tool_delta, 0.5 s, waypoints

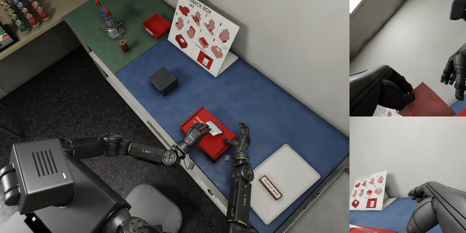R 139 993 390, -43 44 79, 73 -34 59, 81, tips 13 -11 103, 18 89 104, 4 89 106, -10 90 102, -24 88 86. L 28 957 388, 66 47 58, -36 88 -31, 0, tips 13 -38 103, 18 -45 106, 4 -47 105, -10 -41 101, -23 -43 91. Base. Camera 1979, -11 90 43, 99 12 0

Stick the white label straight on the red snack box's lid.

R501499500500500500500t500500500i500500500m500500500r500500500l500500500 L500500500500501500501t502489495i498511494m500504498r500500500l500499500 B500500500
